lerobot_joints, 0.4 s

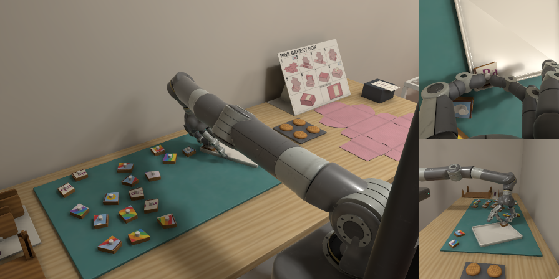R joints -9 81 -56 30 3 98 124, 805 -154 41, -10 -37 -92, -96 -20 18, 6, tips 0 -19 158, 30 106 172, 0 11 160, -30 95 175. Torso joints 769. Base. Camera -216 596 806, 70 -51 -51, -59 -81 0
{"j1.pos": -8.6, "j2.pos": 81.2, "j3.pos": -55.8, "j4.pos": 30.0, "j5.pos": 2.9, "j6.pos": 98.3, "j7.pos": 123.5, "grip.pos": 4, "thumb_x.pos": 0.0, "thumb_y.pos": -18.6, "thumb_z.pos": 157.8, "index_x.pos": 30.3, "index_y.pos": 105.8, "index_z.pos": 171.6, "middle_x.pos": 0.0, "middle_y.pos": 10.8, "middle_z.pos": 160.2, "ring_x.pos": -30.3, "ring_y.pos": 95.3, "ring_z.pos": 175.4, "t1.pos": 768.9, "forward.pos": 0.0, "left.pos": 0.0, "turn_left.pos": 0.0}

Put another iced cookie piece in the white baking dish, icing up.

{"j1.pos": -12.6, "j2.pos": 76.2, "j3.pos": -55.9, "j4.pos": 36.4, "j5.pos": 2.6, "j6.pos": 95.5, "j7.pos": 121.2, "grip.pos": 14, "thumb_x.pos": 0.0, "thumb_y.pos": -23.6, "thumb_z.pos": 157.9, "index_x.pos": 30.3, "index_y.pos": 116.4, "index_z.pos": 163.7, "middle_x.pos": 0.0, "middle_y.pos": 20.8, "middle_z.pos": 160.2, "ring_x.pos": -30.3, "ring_y.pos": 117.3, "ring_z.pos": 162.9, "t1.pos": 768.8, "forward.pos": 0.0, "left.pos": 0.0, "turn_left.pos": 0.0}
